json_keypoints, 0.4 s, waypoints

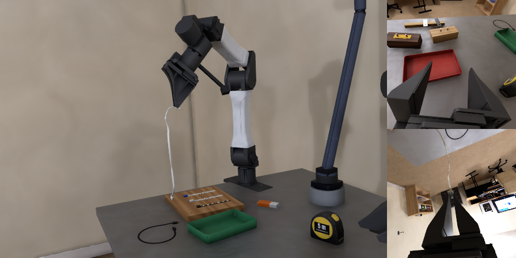R 376 -202 1166, 68 -7 -73, 25 96 14, 9. L 298 351 954, 78 -44 -44, -53 -85 -9, 75. Camera 934 770 1280, -52 -84 -17, -84 54 -7
{"right": {"points": [293.7, -193.3, 1253.3, 372.0, -216.0, 1164.1, 379.2, -188.4, 1168.0]}, "left": {"points": [203.7, 403.3, 1006.6, 272.8, 310.5, 949.5, 322.7, 390.8, 958.2]}}

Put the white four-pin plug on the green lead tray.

{"right": {"points": [222.9, -69.4, 1249.2, 307.7, -68.2, 1163.7, 313.5, -51.0, 1172.1]}}
